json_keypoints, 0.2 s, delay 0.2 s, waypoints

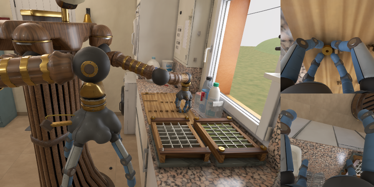R 615 -469 323, 0 0 -100, 0 100 0, 195, tips 0 -110 179, 109 0 179, 0 109 179, -109 0 179. L 596 644 31, 0 0 -100, -30 -95 0, 36, tips 0 28 179, 27 0 179, 0 -28 179, -28 0 179. Base. Camera 895 -788 697, -41 84 -35, 89 45 4
{"right": {"points": [615.2, -468.9, 443.3, 614.9, -576.5, 323.3, 615.1, -361.1, 323.4], "thumb": [0.0, -109.6, 178.9], "index": [109.4, 0.0, 179.0], "middle": [0.0, 109.4, 179.0], "ring": [-109.4, 0.0, 179.0]}, "left": {"points": [596.1, 644.2, 151.0, 587.4, 617.1, 31.0, 604.3, 671.0, 30.9], "thumb": [0.0, 27.9, 178.8], "index": [27.2, 0.0, 178.7], "middle": [0.1, -28.1, 179.0], "ring": [-27.6, 0.5, 178.6]}, "base": [0.0, 0.0, 0.000]}

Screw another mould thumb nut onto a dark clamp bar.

{"right": {"points": [615.4, -468.6, 443.3, 615.2, -576.2, 323.3, 615.4, -360.8, 323.3]}, "left": {"points": [596.2, 643.9, 150.3, 587.6, 617.6, 30.3, 604.0, 670.6, 30.3], "thumb": [0.0, 28.3, 178.4], "index": [27.3, 0.1, 178.7], "middle": [0.2, -28.1, 179.1], "ring": [-27.7, 1.4, 178.2]}, "base": [-0.1, 0.4, 0.000]}
